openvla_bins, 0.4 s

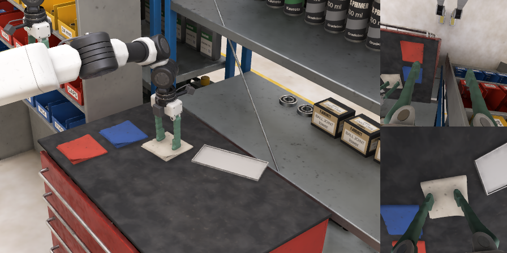R -70 45 1861, 2 82 57, 71 38 -59, 56. L -471 -186 1823, -2 85 53, -60 -43 67, 124. Camera 1043, 2 -85 -53

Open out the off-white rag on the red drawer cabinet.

87 153 81 122 133 140 116 128 128 128 128 128 128 255
